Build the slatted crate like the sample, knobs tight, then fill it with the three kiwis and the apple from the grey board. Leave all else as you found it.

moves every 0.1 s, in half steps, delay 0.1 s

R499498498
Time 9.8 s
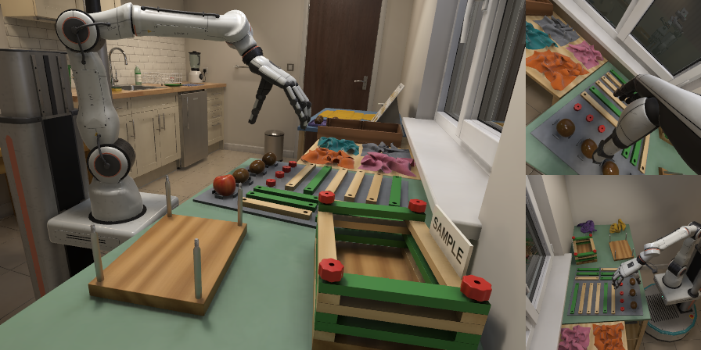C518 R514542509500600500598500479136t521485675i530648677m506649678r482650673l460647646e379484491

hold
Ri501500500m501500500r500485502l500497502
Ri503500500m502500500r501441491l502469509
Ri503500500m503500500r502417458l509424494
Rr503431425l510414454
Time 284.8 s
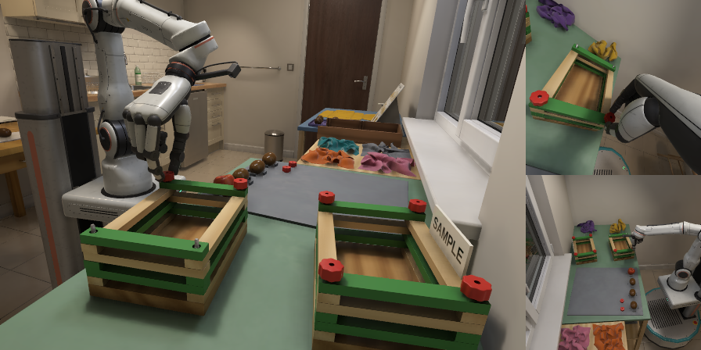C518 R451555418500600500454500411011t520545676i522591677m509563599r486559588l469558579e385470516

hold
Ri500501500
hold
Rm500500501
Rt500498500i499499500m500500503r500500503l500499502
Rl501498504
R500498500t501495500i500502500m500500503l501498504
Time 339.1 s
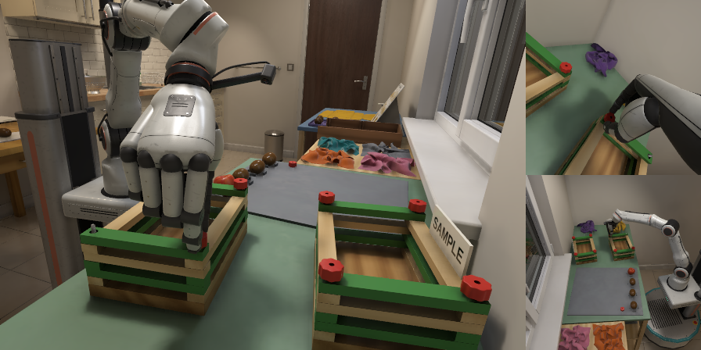C518 R479555353500600500498500400010t522545676i522589678m509564599r486559588l469557579e417481472

Rt495497500i504502500
Rt487501500i512499500
Rt482506500i517494500
Rt484509500i515492500
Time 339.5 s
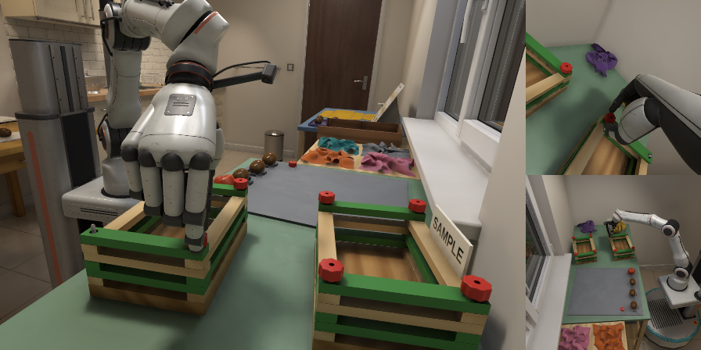C518 R479554353500600500498500400015t518541676i527592678m509564599r486559588l469557579e417481472

Rt493510499i506491499
Rt502511499i498490498
Rt508511499i494489497
Rt510507500i495492498
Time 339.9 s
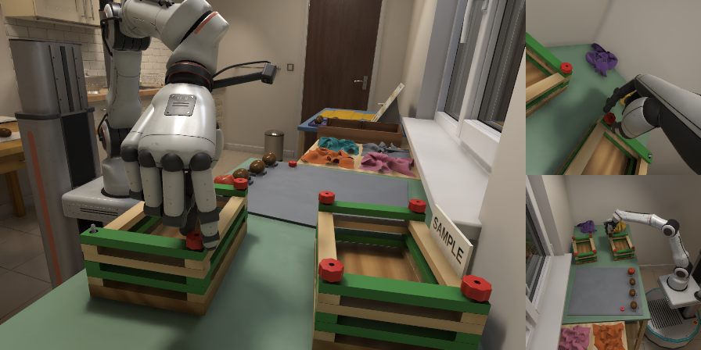C518 R479555353500600500498500400000t504552676i540581677m509564599r486559588l469557579e417481472

Ri496494498
Rt511506499i495494498
Rt512506498i494495497
Rt513506498i492495497
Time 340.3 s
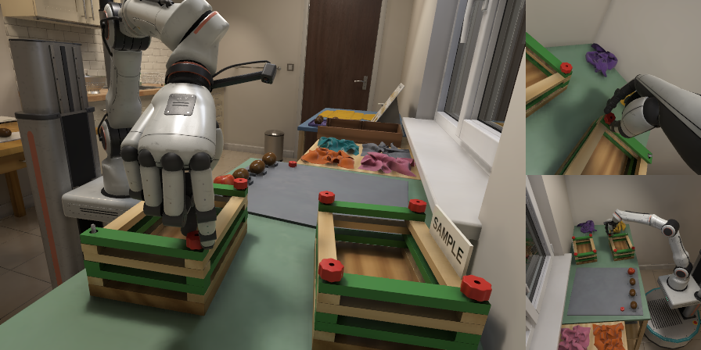C518 R479554353500600500498500400000t506551676i537581678m509564599r486559588l469557579e417481472

Rt514507497i492494496
Rt514508497i492492497
Rt514510497i494491497
Rt512511497i496490497
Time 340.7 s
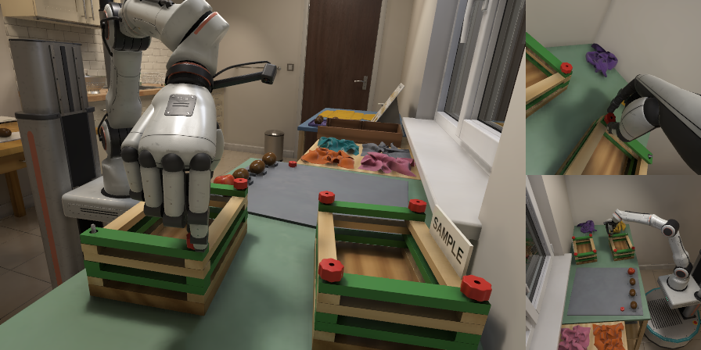C518 R479555353500600500498500400008t514546676i527587678m509564599r486559588l469557579e417482472

Rt508511497
Rt505506498i499494498
Rt504498499i499502499
Rt504495500i499505500
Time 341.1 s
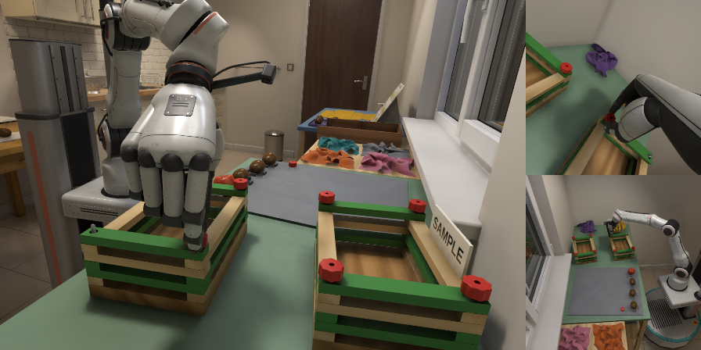C518 R479555353500600500498500400009t520545676i522588678m509564599r486559588l469557579e417481472

Ri499504500
Rt500497500
Rt499499500i500501500
Ri501500500
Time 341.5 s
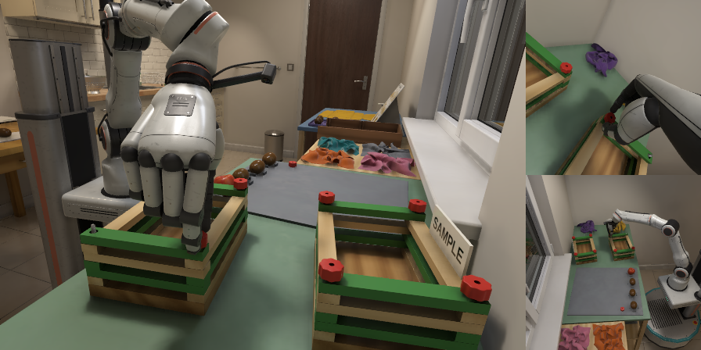C518 R479554353500600500498500400016t523540676i522593678m509564599r486559588l469557579e417481472

Ri500500501
Rt499500501m500500503r500500503l500499502
Rt498500501i499500500m499500503r500498505l500500502
Rt499498501i500501500m499500503r500498505l500500502
R498482501t499496500i499504500m499500503r500499502l501500502
R500462503i500504500r500500501
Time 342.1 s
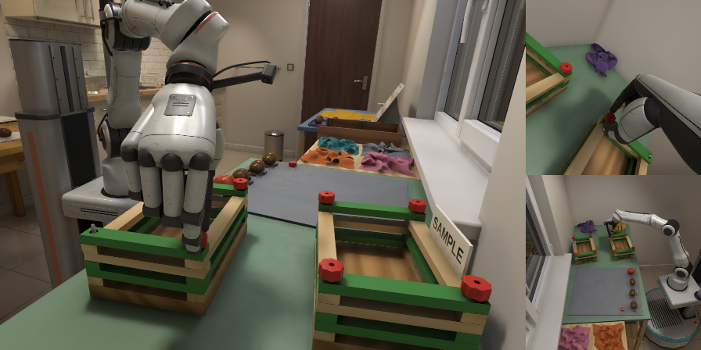C518 R479555353500600500498500400017t522540677i522593678m509563601r486557593l469557581e417481472

R505450524500496500500m500499502l501500502
R513454555500492500500l500499502
R521468582498488501500m500499501
R527484598500486503500m500499501
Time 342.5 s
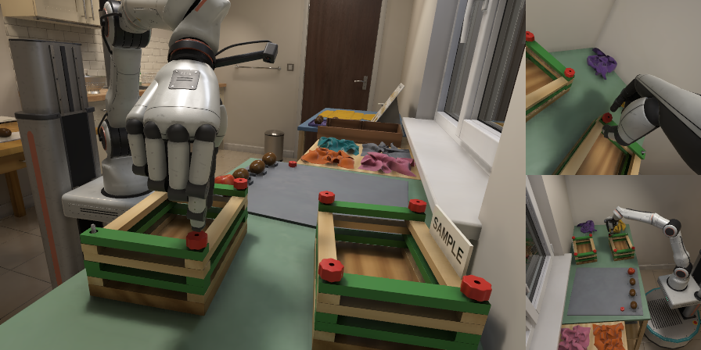C518 R480546359501600500500500400022t521536677i522597678m509563604r486557594l470556584e415479477

R528494605501486502500
R529498607503486500500
R531498608503486500500
R529500607503488500500
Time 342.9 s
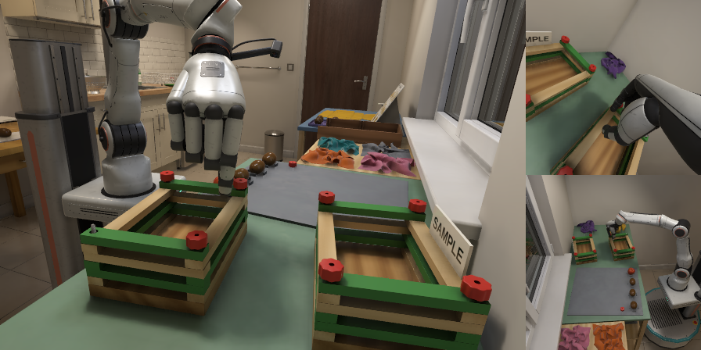C518 R487544380500600499511499401022t521536677i522597678m509562605r486557594l469556584e410473490

R528500605503488500500
R529500607503486500500
R531498608503486500500
R529498607503486500500
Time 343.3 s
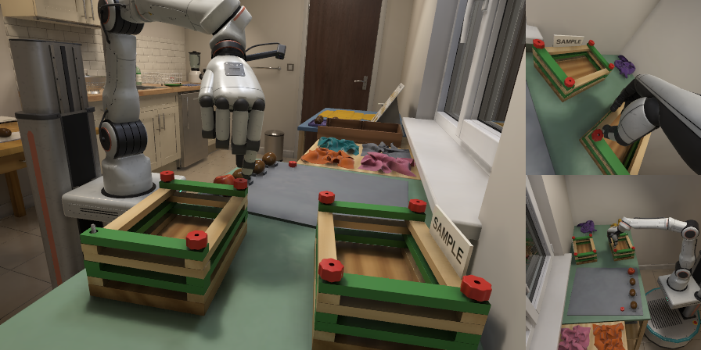C518 R493544403500600499520499402022t521536677i522597678m509562606r486557594l469556584e403470501

R530500604503486500500
R530500604503486500500
R530500604503486500500
R528502605504486499500
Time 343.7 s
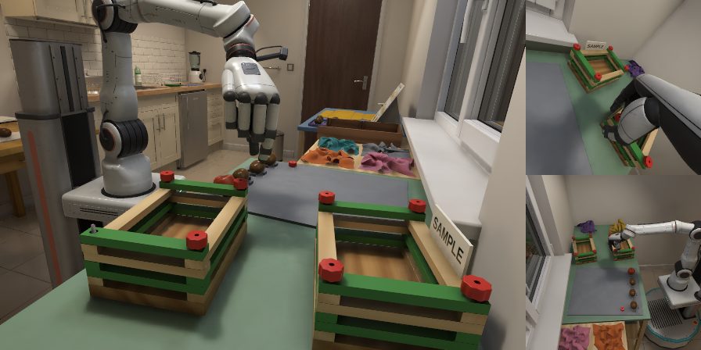C518 R500544426499600498530498405022t521536677i522597678m509562606r486557594l469556584e396469508

R531506606504486499500
R531510606503486500500
R530518604503486500500
R530522604504486499500
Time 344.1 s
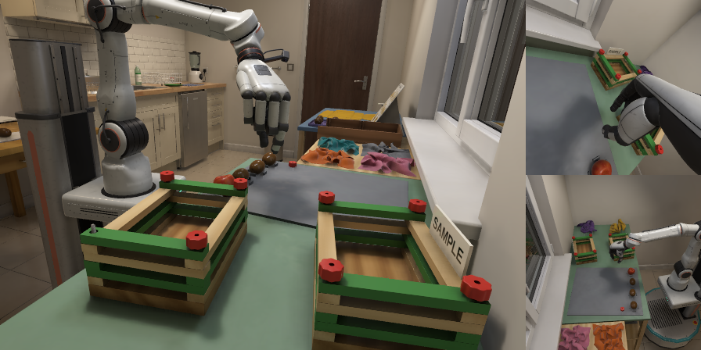C518 R506545449500600498540498408022t521536677i522597678m509562606r486557594l469556584e391469510

R528526603506486500500
R530530601503484500500
R530532601503484500500
R528532603503486500500
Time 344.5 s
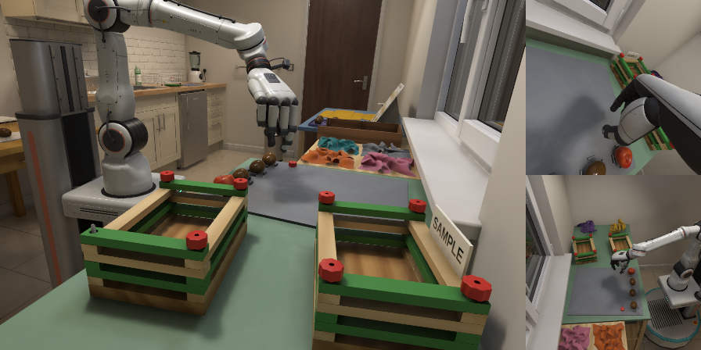C518 R513551471500600498549499413022t521536677i522597678m509562606r486557594l469556584e391469510

R528530600503486500500
R528532600504486499500
R528530600504486499500
R528532603503486500500
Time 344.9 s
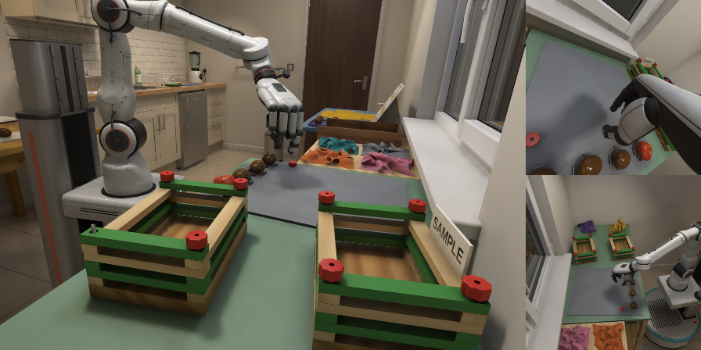C518 R519558493500600498558499419022t521536677i522597678m509562606r486557594l469556584e396469510

R530532601503486500500
R528532600503486500500
R525532590504488499500
R520532575504490499500
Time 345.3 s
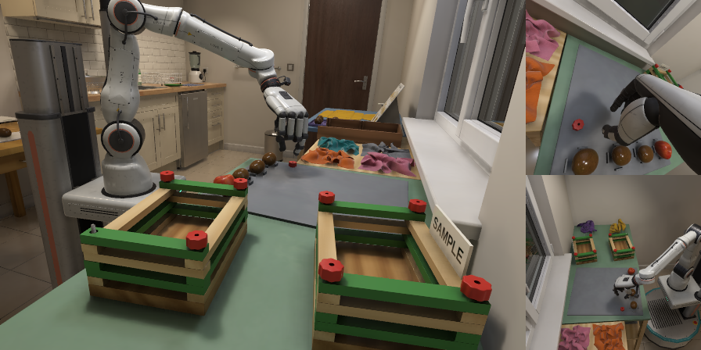C518 R525565515499600498566499425022t521536677i522597678m509562606r486557594l469556584e404470513

R515530551503492500500
R509526529
R505516512
R498506501503500497500
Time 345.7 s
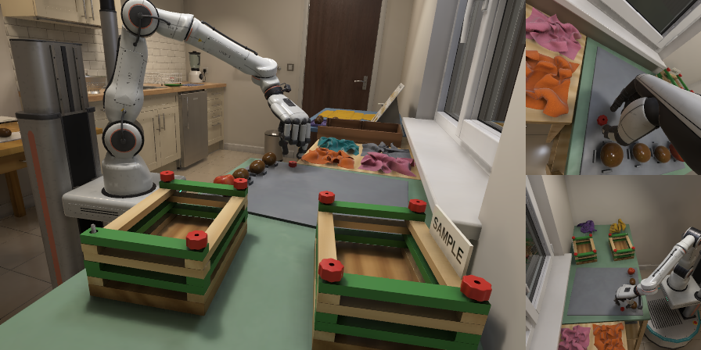C518 R529571527499600499570500429022t521536677i522597678m509562606r486557594l469556584e411472516

hold
hold
hold
hold
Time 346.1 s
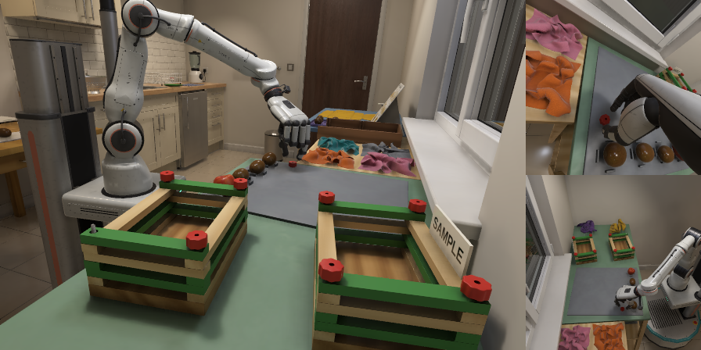C518 R529572528500600500570500429022t521536677i522597678m509562606r486557594l469556584e411471516

hold
hold
R499498496
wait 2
R499502498
R500514497
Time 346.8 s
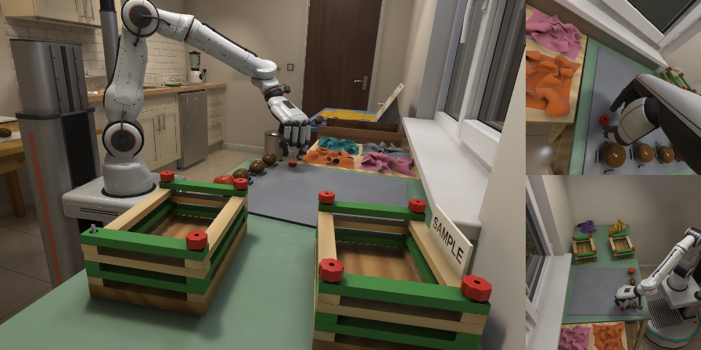C518 R529572527500600500570500429022t521536677i522597678m509562606r486557594l469556584e411471516

R503526497
R503530497500502500500
R502526499
R499514498500500500500
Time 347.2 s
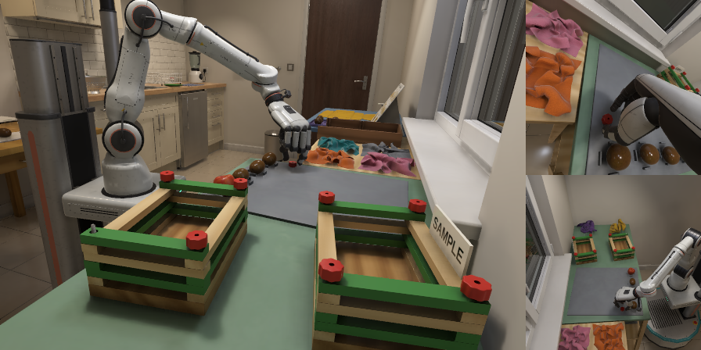C518 R530577527500600500569500428022t521536677i522597678m509562606r486557594l469556584e413472517

hold
hold
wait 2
Rt500505500i499495500
hold
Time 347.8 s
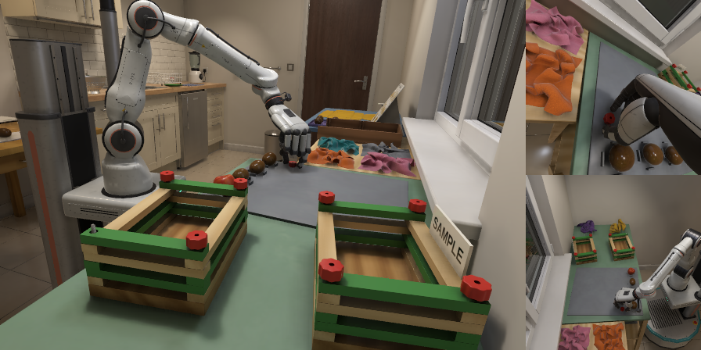C518 R530579527499600500569500428022t521536677i522597678m509562606r486557594l469556584e414472517

Rt500505500i500494500
Rt500504500i500494500
Rt500504500i500494500
Rt500504500i500494500
